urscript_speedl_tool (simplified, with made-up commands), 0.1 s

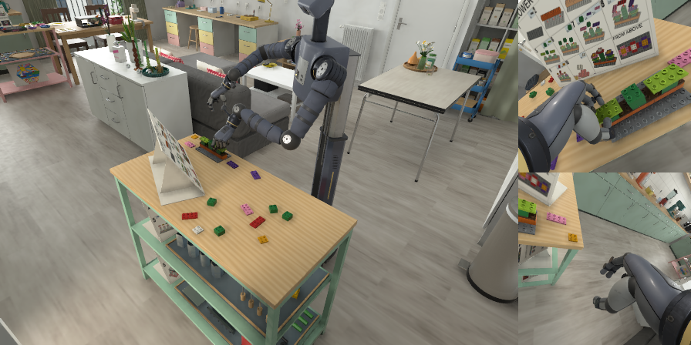R -228 777 1778, 1 100 0, -98 1 -19, 48, tips 15 15 124, 24 78 125, 6 78 125, -10 40 66, -21 39 60. L -178 839 1409, -7 99 8, 71 -1 70, 17, tips 18 -24 107, 17 -67 108, 7 -45 63, -10 -42 56, -22 -42 51. Base. Camera 893, 1 57 82, 100 -3 0

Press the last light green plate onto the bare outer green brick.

right: speedl(in_tool([0.000, 0.000, 0.000, 0.00, 0.00, 0.00]), a=5)
right: rq_move(127)
right: set_thumb([0.000, 0.000, 0.000])
right: set_index([0.000, 0.000, 0.000])
right: set_middle([0.000, 0.000, 0.000])
right: set_ring([0.000, 0.000, 0.000])
right: set_little([0.000, 0.000, 0.000])
left: speedl(in_tool([0.006, 0.000, -0.043, 0.00, 0.06, 0.00]), a=5)
left: rq_move(194)
left: set_thumb([0.000, 0.000, 0.000])
left: set_index([-0.005, -0.015, 0.000])
left: set_middle([0.000, -0.003, 0.009])
left: set_ring([0.000, 0.006, 0.011])
left: set_little([0.000, 0.000, 0.000])
set_base([0.000, 0.000, 0.00])
